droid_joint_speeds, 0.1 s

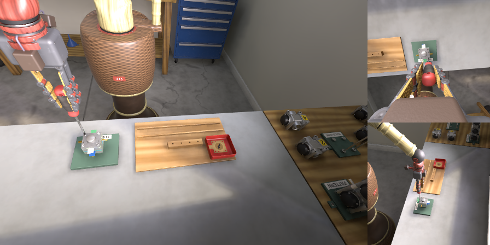R joints 5 12 29 88 -1 52 -7, 596 -56 246, -2 -1 -100, 3 -100 1, 30. Torso joints 263. Camera 952 172 601, -61 17 -77, 12 98 13

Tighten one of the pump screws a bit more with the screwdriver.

[0.04, 0.00, 0.00, 0.00, 0.08, 0.00, 1.83, 0.84, 0.000]
